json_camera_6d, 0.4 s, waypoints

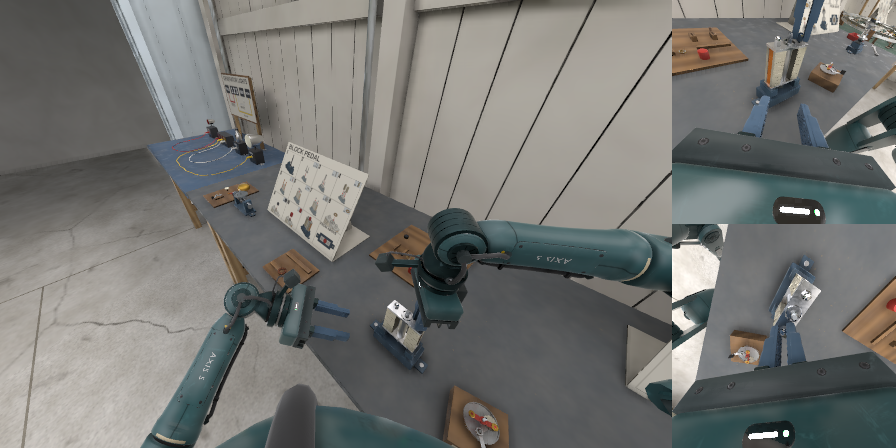R 161 183 427, 0 80 60, 8 -60 79, 9. L 15 210 471, 94 29 17, -5 62 -78, 40. Base. Camera 546, 0 -80 -60
{"right": {"position": [0.161, 0.183, 0.427], "rotation": [-0.997, -0.048, 0.067, 0.082, -0.601, 0.795], "gripper": 0.009}, "left": {"position": [0.015, 0.210, 0.471], "rotation": [0.336, -0.725, -0.601, -0.052, 0.623, -0.781], "gripper": 0.040}, "base": [0.000, 0.000, 0.000]}

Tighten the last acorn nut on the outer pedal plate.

{"right": {"position": [0.161, 0.183, 0.427], "rotation": [-0.824, -0.340, 0.453, 0.566, -0.496, 0.658], "gripper": 0.000}, "left": {"position": [0.014, 0.210, 0.471], "rotation": [0.336, -0.725, -0.601, -0.052, 0.623, -0.781], "gripper": 0.040}, "base": [0.000, 0.000, 0.000]}
